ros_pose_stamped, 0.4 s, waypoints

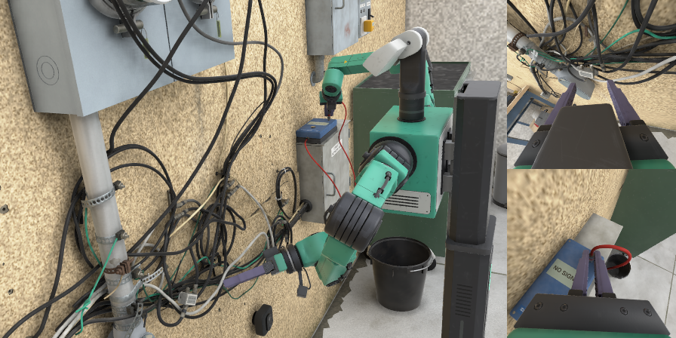R 470 -568 999, 31 -65 -69, -91 -42 -1, 9. L 384 404 857, 78 58 -24, 38 -73 -57, 60. Camera -193 1306 1550, 44 -82 -36, -89 -45 -8
right_pose: {position: {x: 0.4698, y: -0.5678, z: 0.9994}, orientation: {x: 0.774, y: -0.496, z: 0.333, w: 0.210}}
right_gripper: {position: 0.0093}
left_pose: {position: {x: 0.3844, y: 0.4043, z: 0.8570}, orientation: {x: -0.786, y: -0.008, z: -0.499, w: 0.366}}
left_gripper: {position: 0.0603}

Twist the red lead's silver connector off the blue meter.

right_pose: {position: {x: 0.4689, y: -0.5675, z: 0.9995}, orientation: {x: 0.895, y: -0.214, z: 0.380, w: 0.090}}
right_gripper: {position: 0.0064}
left_pose: {position: {x: 0.3843, y: 0.4044, z: 0.8569}, orientation: {x: -0.786, y: -0.008, z: -0.498, w: 0.366}}
